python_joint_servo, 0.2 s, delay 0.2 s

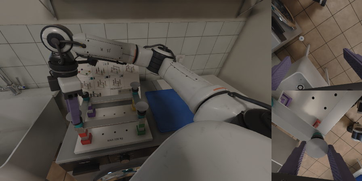R joints 92 31 -74 94 -84 96 161, 477 -87 206, 3 19 -98, -99 11 -1, 52. L joints 118 52 -90 107 -66 106 -93, 401 239 286, 0 0 -100, -48 88 0, 128. Torso joints 384. Base. Head -46 37. Camera 131 -63 517, 56 -57 -60, -72 -70 0
right.servo_j([1.597, 0.542, -1.283, 1.646, -1.464, 1.683, 2.803])
right.gripper.move(0.052)
left.servo_j([2.057, 0.907, -1.568, 1.860, -1.161, 1.846, -1.627])
left.gripper.move(0.128)
torso.move(0.384)
base.move(0.000, 0.000, 0.000)
head.move(-0.799, 0.648)

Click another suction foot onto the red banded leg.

right.servo_j([1.603, 0.537, -1.281, 1.636, -1.460, 1.688, 2.800])
right.gripper.move(0.064)
left.servo_j([2.056, 0.908, -1.569, 1.862, -1.162, 1.844, -1.627])
